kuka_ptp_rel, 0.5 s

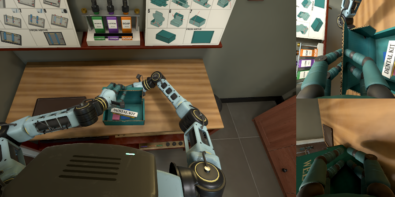R joints 54 19 -60 51 -67 70 -90, 541 -8 832, -13 84 -53, 8 -52 -85, 6, tips 18 -11 131, 19 11 131, -19 11 131, -19 -11 131. L joints 58 44 -71 134 22 -62 75, 473 -2 1009, 72 -51 -47, -55 1 -84, 0, tips 19 3 129, 19 -10 131, -19 -7 130, -19 7 130. Torso joints 676. Base. Camera 89 -58 1637, 47 -9 -88, -8 -100 6

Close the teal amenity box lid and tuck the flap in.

R: PTP_REL {A1 -0.03, A2 0.18, A3 -0.02, A4 0.40, A5 -0.03, A6 -0.09, A7 0.21}
R: GRIP(5.6)
L: PTP_REL {A1 -19.81, A2 -0.79, A3 -6.84, A4 -11.31, A5 -71.78, A6 12.40, A7 20.93}
L: SET_thumb({thumb_x 0.1, thumb_y -1.1, thumb_z -1.9})
